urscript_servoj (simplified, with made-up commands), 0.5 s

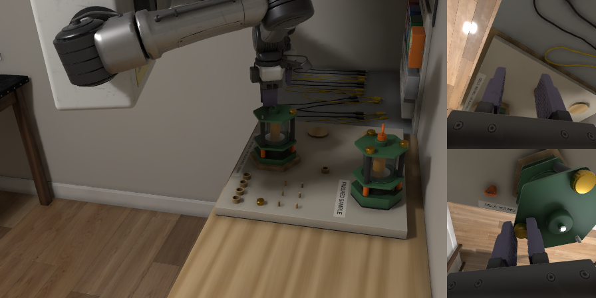R joints 102 -8 -117 97 100 -61 90, 383 133 186, 0 0 -100, 17 -99 0, 17. L joints 67 69 -85 117 76 -80 -34, 424 352 154, 0 0 -100, 99 12 0, 42. Torso joints 524. Base. Camera 339 -1117 728, -6 87 -48, 100 4 -6
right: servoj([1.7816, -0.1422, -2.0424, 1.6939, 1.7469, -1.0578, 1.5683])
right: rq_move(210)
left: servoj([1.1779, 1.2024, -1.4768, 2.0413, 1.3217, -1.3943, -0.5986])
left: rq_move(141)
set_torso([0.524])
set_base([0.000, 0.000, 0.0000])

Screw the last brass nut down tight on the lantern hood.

right: servoj([1.7929, -0.1366, -2.0295, 1.6996, 1.7570, -1.0689, 1.5646])
right: rq_move(169)
set_base([0.000, 0.000, -0.0002])
